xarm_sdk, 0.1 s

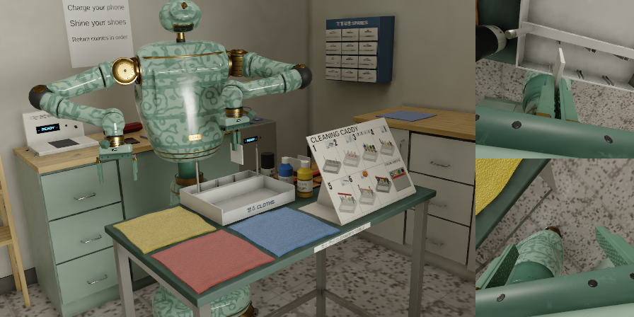R 273 -333 114, 16 -4 -99, -29 -96 0, 110. L 318 110 178, 1 0 -100, 26 -96 0, 4. Base. Camera 1879 -486 610, -90 35 -27, 37 93 -5
right.set_servo_cartesian([272.6, -332.7, 114.0, -179.7, -9.5, -16.7])
right.set_gripper_position(850)
left.set_servo_cartesian([317.6, 110.4, 178.1, 180.0, -0.6, 15.3])
left.set_gripper_position(31)
base.move(0.0, 0.0, 0.0)

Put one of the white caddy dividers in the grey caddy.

right.set_servo_cartesian([272.6, -332.6, 114.0, -179.7, -9.5, -16.7])
left.set_servo_cartesian([318.5, 111.3, 164.2, 180.0, -0.6, 15.4])
left.set_gripper_position(2)
